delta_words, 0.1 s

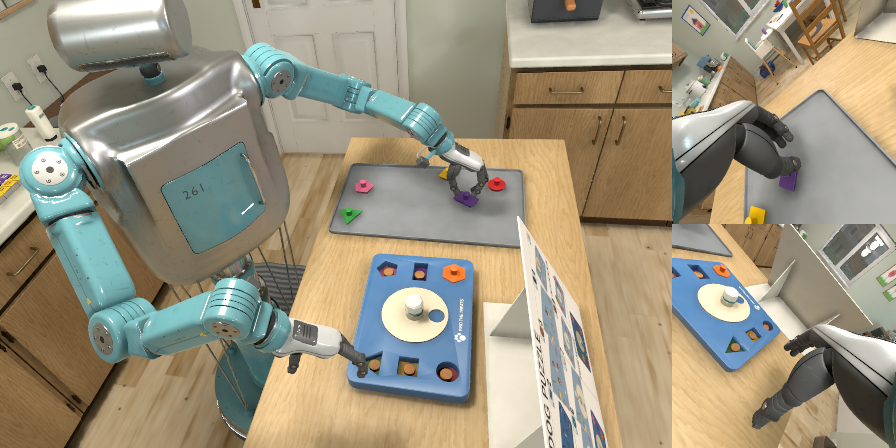R -118 721 416, 0 100 0, 100 0 -5, 96, tips 15 -12 123, 21 106 124, 4 106 125. L 218 795 920, 0 100 0, -99 0 11, 25, tips 15 -27 124, 24 -67 126, 7 -67 126. Base. Camera 883, -10 68 72, 99 14 0

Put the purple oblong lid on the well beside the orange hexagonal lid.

R right 0 tipaway 0t500500500 L right 11 down 13 away 37 ccw 3 close 1t500500500i500500500m500500500 B500500500
